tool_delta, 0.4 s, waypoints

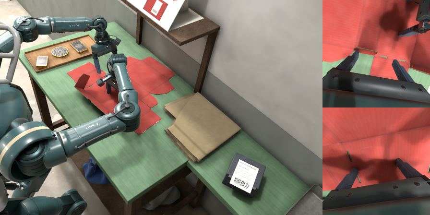R -92 965 952, 1 100 1, -76 0 65, 110. L -159 925 1114, 19 94 -28, -68 -8 -73, 97. Base. Camera 1780, 8 72 68, 99 -11 0

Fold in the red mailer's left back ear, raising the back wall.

R502501512499501499500 L494480503495478499513 B500500500
